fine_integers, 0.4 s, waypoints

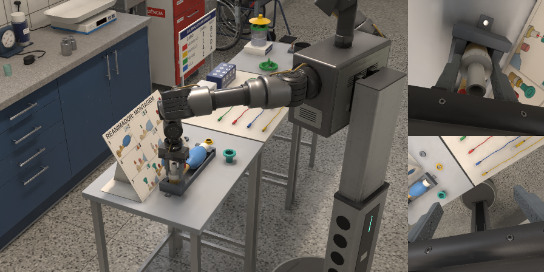R 587 -103 530, 0 0 -100, 0 -100 0, 110. L 432 471 72, 0 0 -100, 91 41 0, 45. Camera -876 1585 1265, 61 -60 -51, -70 -72 0
58675,-10258,52993,31412,3,-7,11000,43209,47074,7207,17038,26379,30,4525

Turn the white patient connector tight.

58663,-10258,53015,31415,-24,-3,11000,43206,47081,7189,26030,17582,13,4050
